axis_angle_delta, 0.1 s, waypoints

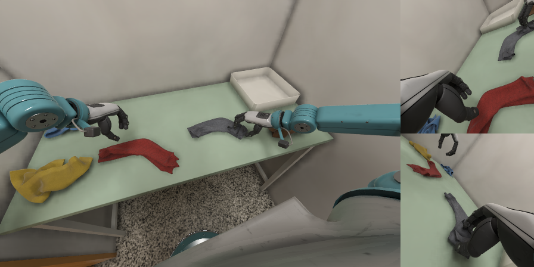R 447 -336 835, 26 17 -95, 81 50 31, 39, tips 15 20 124, 21 74 125, 4 74 125. L 523 103 943, 0 0 -100, -85 53 0, 32, tips 15 -23 124, 21 -71 125, 4 -70 125. Base. Head -22 52. Camera 158 -28 1304, 57 -23 -79, -38 -93 0

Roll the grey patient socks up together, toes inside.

right position: 0.0 0.1 -1.1; rotation: -0.24 0.83 -0.50 0.5; gripper: 4.0; thumb: 0.0 -0.1 0.0; index: 0.0 0.1 0.1; middle: 0.0 0.0 0.0
left position: 0.0 0.0 0.1; thumb: -0.1 0.0 0.0; index: 0.0 -0.1 0.0; middle: 0.0 0.0 0.1
head: 0.2 0.0
